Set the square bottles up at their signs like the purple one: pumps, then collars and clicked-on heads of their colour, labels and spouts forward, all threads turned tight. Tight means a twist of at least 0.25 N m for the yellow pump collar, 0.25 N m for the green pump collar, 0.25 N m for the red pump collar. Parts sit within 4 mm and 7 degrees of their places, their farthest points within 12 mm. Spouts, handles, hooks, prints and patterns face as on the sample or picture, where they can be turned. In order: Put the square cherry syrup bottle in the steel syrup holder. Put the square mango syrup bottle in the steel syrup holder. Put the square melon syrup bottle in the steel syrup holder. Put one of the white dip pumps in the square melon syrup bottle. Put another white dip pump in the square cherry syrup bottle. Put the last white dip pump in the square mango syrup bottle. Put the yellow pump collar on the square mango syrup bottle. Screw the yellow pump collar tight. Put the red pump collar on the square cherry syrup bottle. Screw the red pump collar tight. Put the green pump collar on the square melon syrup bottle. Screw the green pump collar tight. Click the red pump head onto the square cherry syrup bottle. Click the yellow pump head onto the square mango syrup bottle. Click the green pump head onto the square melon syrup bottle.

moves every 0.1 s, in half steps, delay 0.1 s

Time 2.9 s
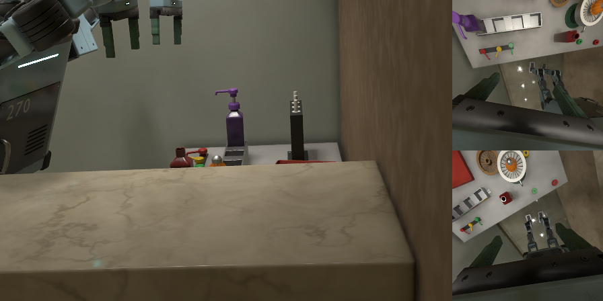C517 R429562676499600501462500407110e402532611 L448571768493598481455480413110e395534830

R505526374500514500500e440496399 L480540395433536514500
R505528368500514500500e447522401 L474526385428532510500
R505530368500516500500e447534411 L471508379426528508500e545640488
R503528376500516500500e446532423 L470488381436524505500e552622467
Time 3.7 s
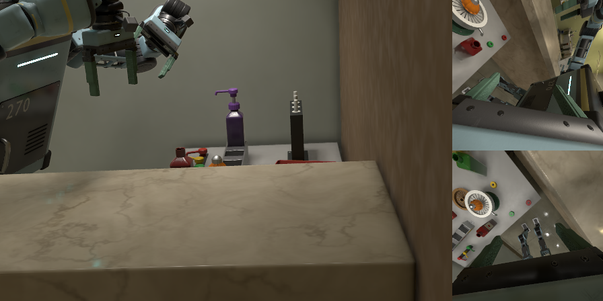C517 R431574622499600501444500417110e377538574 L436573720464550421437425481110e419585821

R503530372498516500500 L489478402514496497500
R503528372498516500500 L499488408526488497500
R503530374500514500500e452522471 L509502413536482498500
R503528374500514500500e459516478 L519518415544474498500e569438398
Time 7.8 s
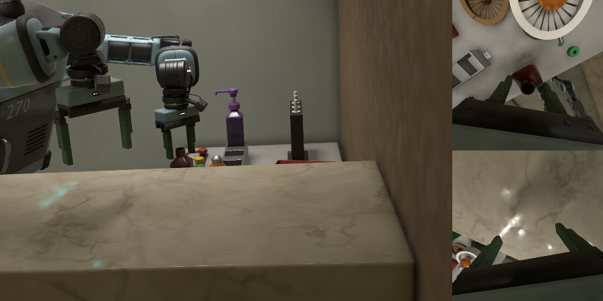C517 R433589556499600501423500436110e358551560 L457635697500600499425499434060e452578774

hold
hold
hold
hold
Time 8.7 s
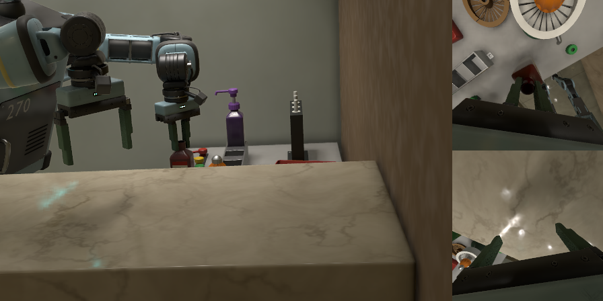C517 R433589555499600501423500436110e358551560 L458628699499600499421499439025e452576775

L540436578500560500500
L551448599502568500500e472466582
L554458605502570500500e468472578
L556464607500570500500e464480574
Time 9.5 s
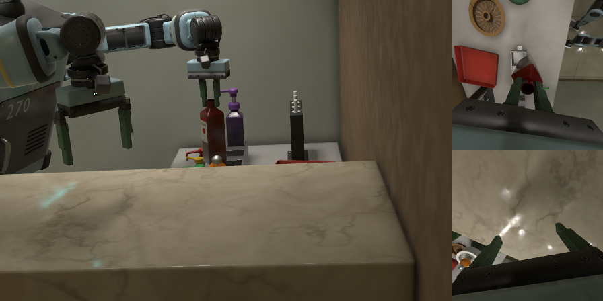C517 R433589556499600501423500436110e358551560 L479613741499600500406499533025e440566804

L549512595502564500500e474502531
L538514572502550500500e481502521
L522522539500534500500e491504511
L509516514500520500500
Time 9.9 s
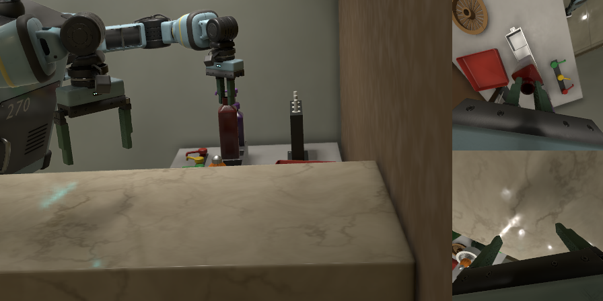C517 R433589556499600501423500436110e358551560 L489616760499600500427499569025e434566811

L502506504
hold
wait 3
L498496498
hold
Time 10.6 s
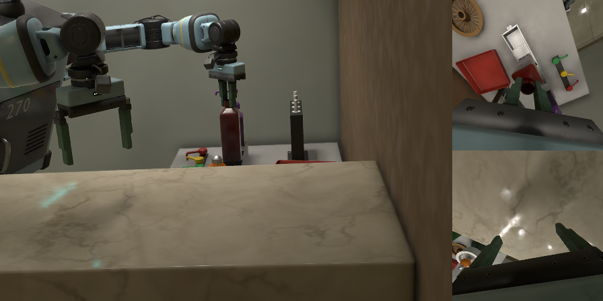C517 R433589556499600501423500436110e358551560 L490618761499600500432499573025e433567812

L500496498
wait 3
L498498500
L494502502
L494504504498502498500
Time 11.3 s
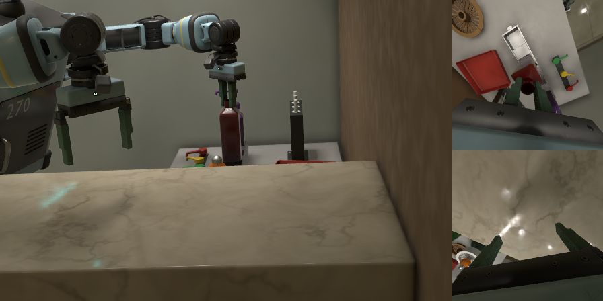C517 R433589556499600501423500436110e358551560 L490618760499600500432499573025e434567812

L496506502
L498506502500500500500
L500506500
L500506500
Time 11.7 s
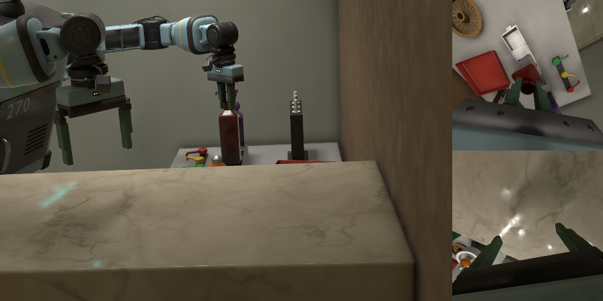C517 R433589556499600501423500436110e358551560 L489620761500600500432500573025e432567813

L500506500
L500504500
L500504498
L498504498
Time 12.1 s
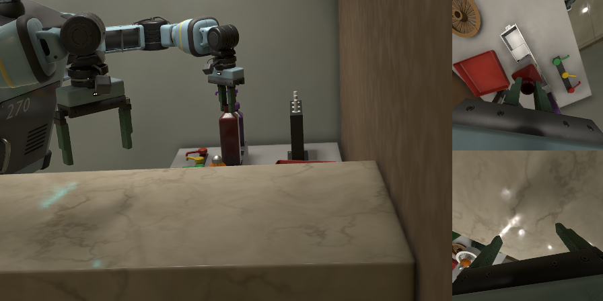C517 R433589556499600501423500436110e358551560 L489622761500600500432500573025e433568813

L498502500
hold
hold
hold
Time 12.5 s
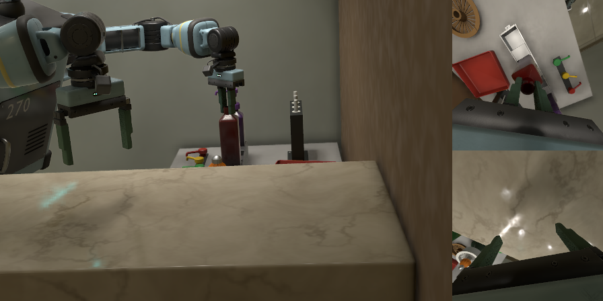C517 R433589556499600501423500436110e358551560 L489623761500600500432500573025e432568813

L500508500
L500522500
L500534500
L500536498
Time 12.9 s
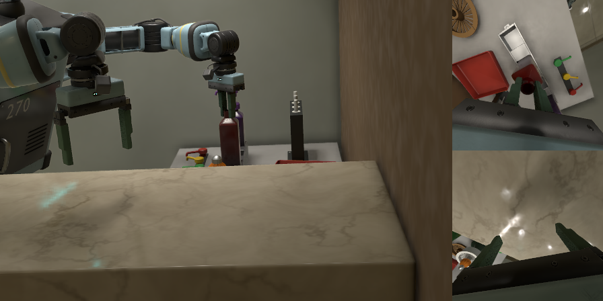C517 R433589556499600501423500436110e358551560 L489627761500600500432500573025e432569813

L500530500
L500520500500500500535
L498510500
hold
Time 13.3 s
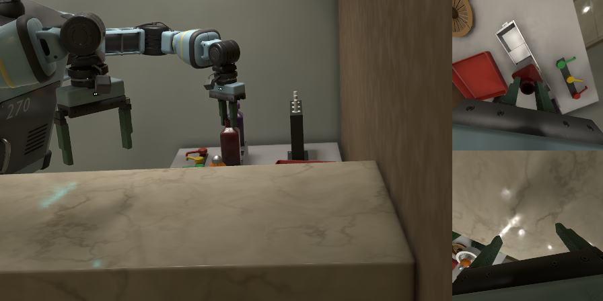C517 R433589556499600501423500436110e358551560 L489633761500600500432500573038e432572812

hold
hold
hold
L500500500
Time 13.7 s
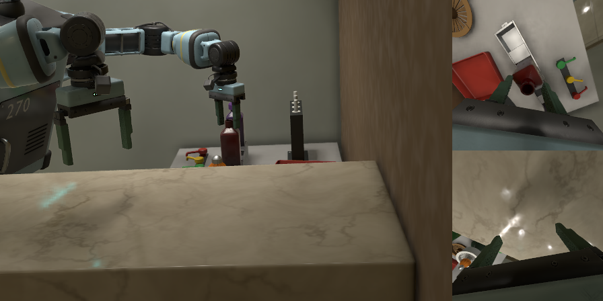C517 R433589556499600501423500436110e358551560 L489633761500600500432500573060e432572812

hold
hold
L500486500
L500468500
L500442500
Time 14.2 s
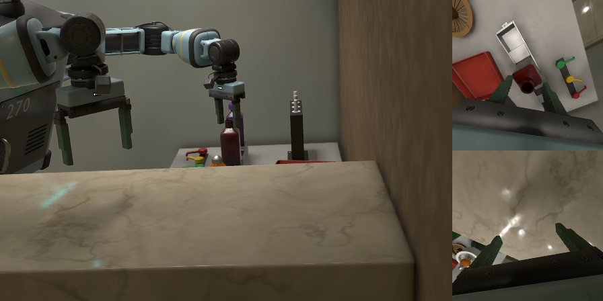C517 R433590556499600501423500436110e358551560 L489632761500600500432500573060e432571813

L500420500
L500408500e502468500
L500412500
L500434502
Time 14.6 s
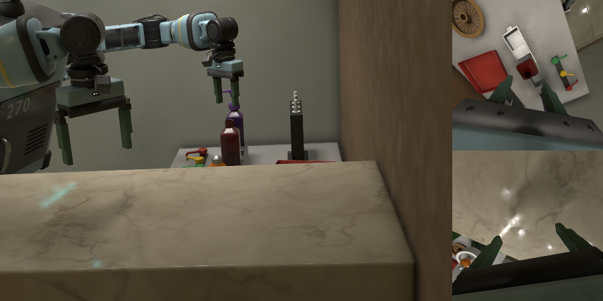C517 R433589556499600501423500436110e358551560 L489614761500600500432500573060e433567813

L500462500
L500482500
hold
hold
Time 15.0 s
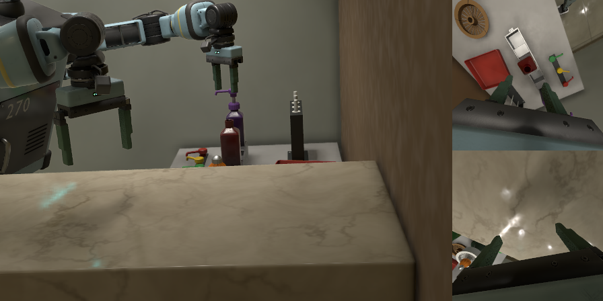C517 R433590556499600501423500436110e358551560 L489606761500600500432500573060e433564812

hold
B503499499
B514495496
B528490492
B541485488
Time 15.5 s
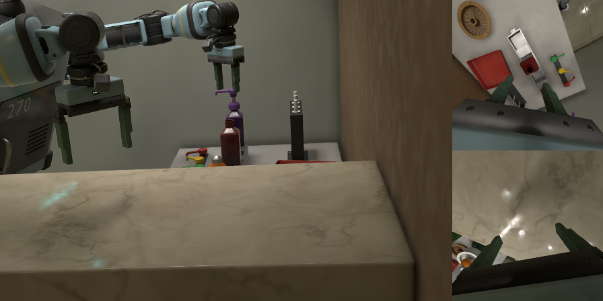C517 R434588553500600500423500436110e359551558 L491606758500600499433501574060e436564810

B549482485
B553480483
B552480484
B547482486
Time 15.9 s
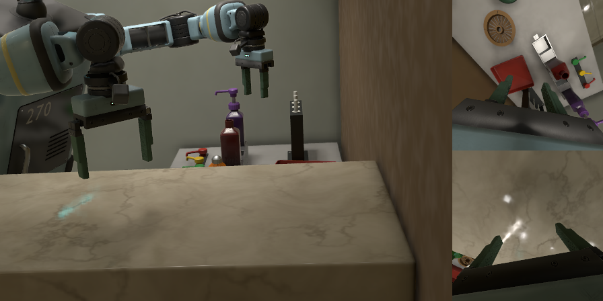C517 R444590536499600501420500440110e370551544 L510607738500600500436500577060e457564792

B537486489
B525491492
B510496497
hold
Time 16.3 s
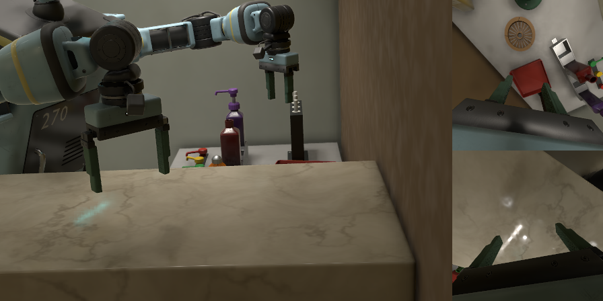C517 R453590519499600501418500443110e378551531 L526607719499600500439500579060e474564776

hold
hold
hold
hold
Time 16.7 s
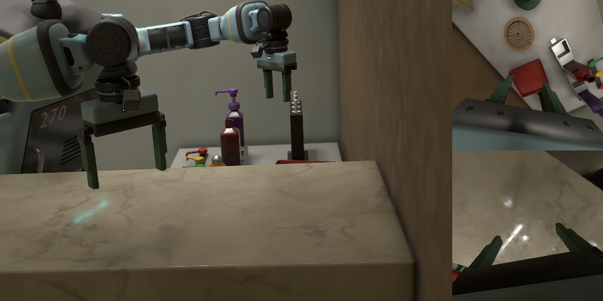C517 R451589520499600501418500442110e378551530 L524606720500600499438500579060e474564776

hold
hold
hold
hold
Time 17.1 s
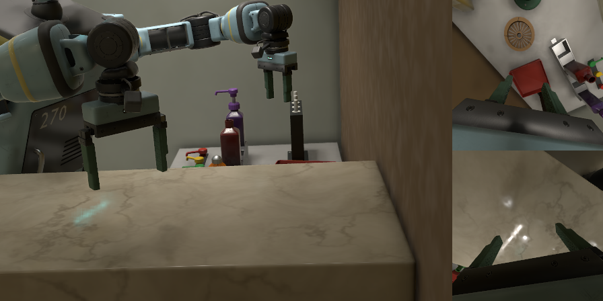C517 R452589520499600501418500442110e378551530 L525606720500600500438500579060e474564776

L502502488
L504504471
L509508446
L512512424500498500500
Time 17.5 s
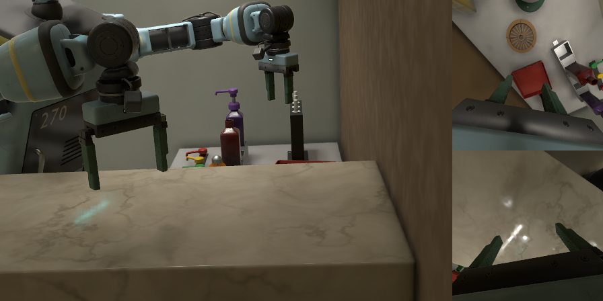C517 R452589520499600501418500442110e378551530 L526607715500600500438500579060e475564774

L515514401
L517516389
L518516384500498498500e540502408
L518516384e535498400
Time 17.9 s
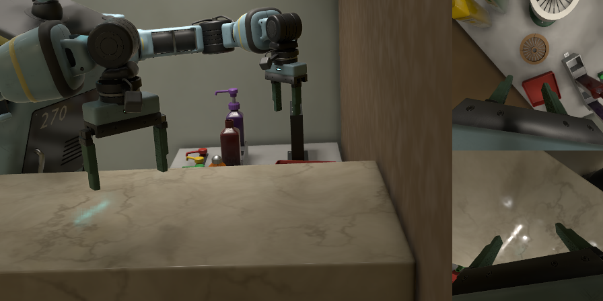C517 R452589520499600501418500442110e378551530 L529611693499600500438500578060e484566758

L517516387500498498500
L517516387500498500500
L516518385500498500500
L518516384500498498500
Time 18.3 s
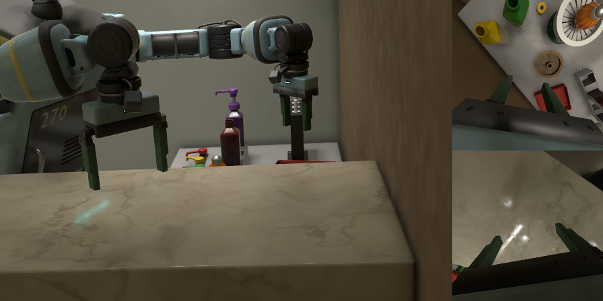C517 R452589520499600501418500442110e378551530 L533614668499600500436500577060e490566735

L518516382500498498500
L519518386500498498500
L515520405
L514524423498498498500
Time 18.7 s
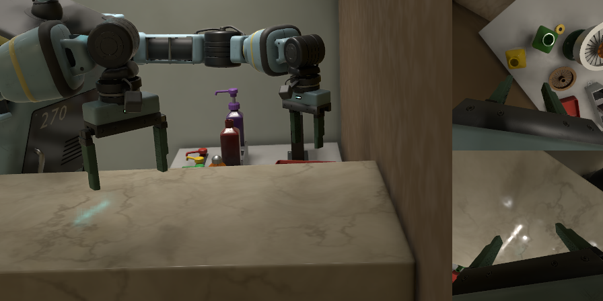C517 R452589520499600501418500442110e378551530 L536618646499600500435500576060e489567706

L510526452
L505528479
L504520497
hold
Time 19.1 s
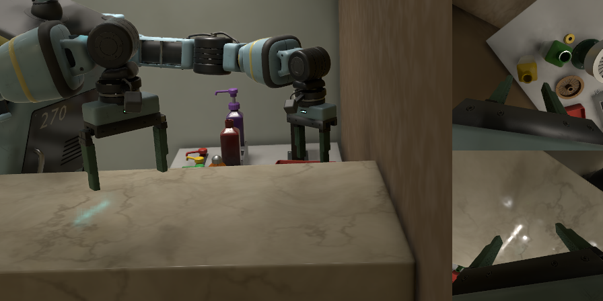C517 R452589520499600501418500442110e378551530 L538624634500600499434500575060e483568689

L502500500
hold
hold
hold
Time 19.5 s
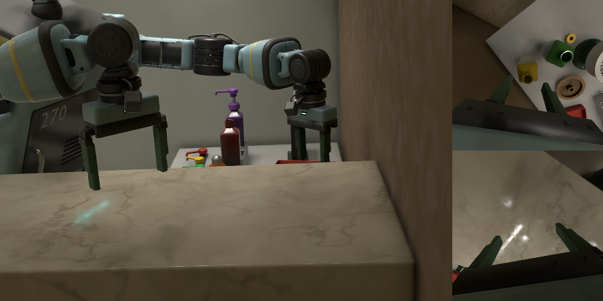C517 R452589520499600501418500442110e378551530 L538625634500600499434501575060e483568689

hold
hold
L500500502
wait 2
L502510502
